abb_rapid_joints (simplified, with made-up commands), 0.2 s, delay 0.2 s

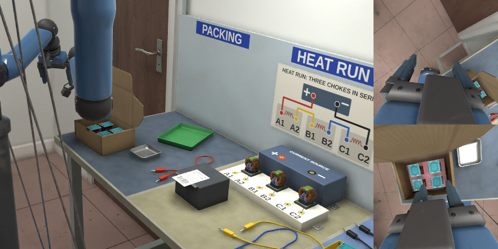R joints -46 1 105 -19 -97 63, 402 12 134, 32 -12 -94, -35 -94 0, 48. L joints 10 2 110 -3 -93 10, 506 301 174, 32 12 -94, 34 -94 0, 94. Torso joints 794. Base. Camera -819 -928 719, 83 42 -37, 47 -88 5
T_ROB_R: MoveAbsJ [-45.5,0.7,104.5,-18.5,-96.5,62.7], v10, fine, tool0;
T_ROB_R: g_MoveTo 48.4;
T_ROB_L: MoveAbsJ [9.6,2.4,109.9,-3.4,-92.6,9.7], v10, fine, tool0;
T_ROB_L: g_MoveTo 94.0;
Set_torso [794.5];
Set_base [0.0,0.0,0.0];

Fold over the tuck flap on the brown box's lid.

T_ROB_R: MoveAbsJ [-46.0,0.8,104.4,-18.8,-96.7,63.2], v30, fine, tool0;
T_ROB_L: MoveAbsJ [10.1,2.2,110.1,-3.1,-92.6,9.3], v30, fine, tool0;
Set_base [-7.4,18.7,-2.3];
